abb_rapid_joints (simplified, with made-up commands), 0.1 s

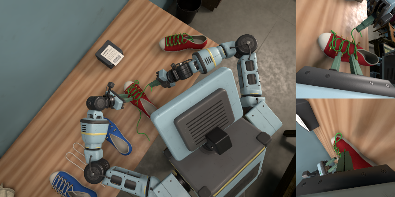R joints 129 43 -102 119 71 -34 138, 518 -28 83, 35 67 -65, -63 -35 -70, 1. L joints 112 41 -74 86 122 -78 -31, 545 121 95, -21 -67 -71, -91 -14 39, 26. Torso joints 315. Base. Camera 321 182 1175, 14 -13 -98, -64 -77 1
T_ROB_R: MoveAbsJ [128.9,42.6,-102.1,119.2,70.9,-33.8,138.4], v10, fine, tool0;
T_ROB_R: g_MoveTo 0.8;
T_ROB_L: MoveAbsJ [112.4,41.1,-74.5,86.3,121.6,-77.7,-31.2], v10, fine, tool0;
T_ROB_L: g_MoveTo 25.9;
Set_torso [314.8];
Set_base [0.0,0.0,0.0];

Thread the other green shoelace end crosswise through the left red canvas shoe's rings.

T_ROB_R: MoveAbsJ [128.2,41.3,-101.2,117.8,70.3,-33.6,140.0], v60, fine, tool0;
T_ROB_R: g_MoveTo 0.2;
T_ROB_L: MoveAbsJ [116.2,43.2,-76.6,96.8,113.7,-72.3,-19.4], v500, fine, tool0;
Set_base [-0.1,-0.2,0.0];
